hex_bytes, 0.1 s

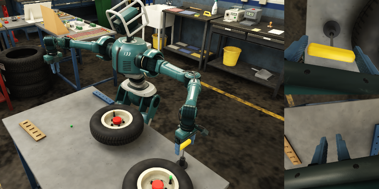R -577 679 1394, 0 100 -1, 65 0 76, 20. L 212 792 800, 1 100 0, -75 1 -66, 97. Base. Camera 922, 0 53 85, 100 -1 0

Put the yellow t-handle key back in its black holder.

800800800800800800D26800800800800800800191800800800
